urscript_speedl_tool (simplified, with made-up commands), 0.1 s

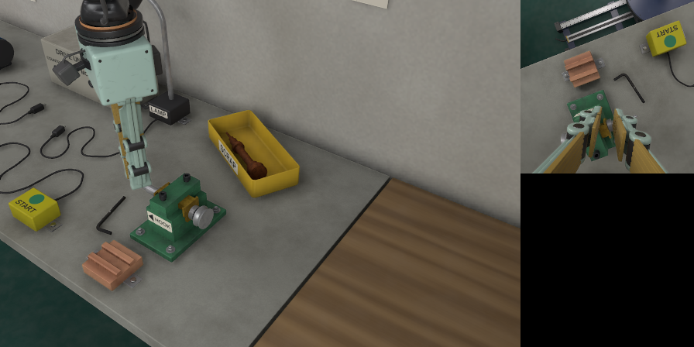R -200 550 695, 1 100 0, -44 0 90, 22. Camera 1482, 1 62 78, 100 -1 0

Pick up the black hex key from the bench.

speedl(in_tool([0.072, 0.132, 0.004, -0.08, -0.01, -1.32]), a=5)
rq_move(224)
